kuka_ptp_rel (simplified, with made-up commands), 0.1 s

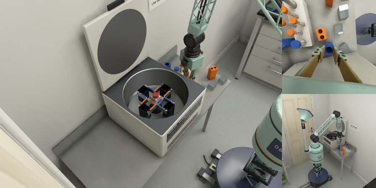R joints 93 48 124 0 8 -73, -3 -624 117, 0 0 -100, 35 94 0, 36. Torso joints 237. Base. Camera 875 -159 1167, -45 -46 -77, -66 74 -6

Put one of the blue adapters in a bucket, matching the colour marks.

PTP_REL {A1 -0.04, A2 -1.88, A3 0.44, A4 -0.02, A5 1.36, A6 -0.95}
GRIP(0.3)
